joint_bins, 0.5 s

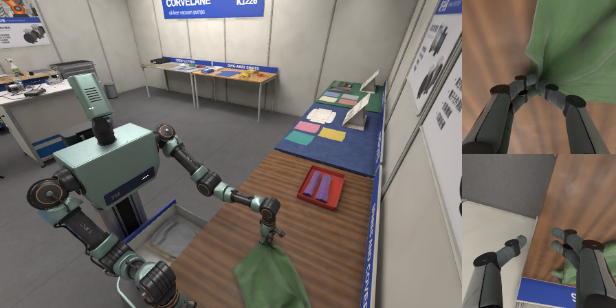R joints 30 -8 95 -9 -109 -111, 597 -191 918, 28 0 -96, -33 94 -10, 40, tips 0 -29 146, 12 28 147, -12 28 147. L joints 46 5 51 2 -97 79, 639 284 819, 0 2 -100, -14 -99 -2, 0, tips 0 7 147, 12 -10 147, -12 -8 148. Torso joints 698. Base. Camera 852 -301 1716, -48 69 -55, 82 57 -2

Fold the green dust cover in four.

128 128 128 128 128 128 80 128 128 128 128 128 128 128 128 128 128 127 129 127 128 129 0 128 128 128 128 128 128 128 128 128 128 128 128 128
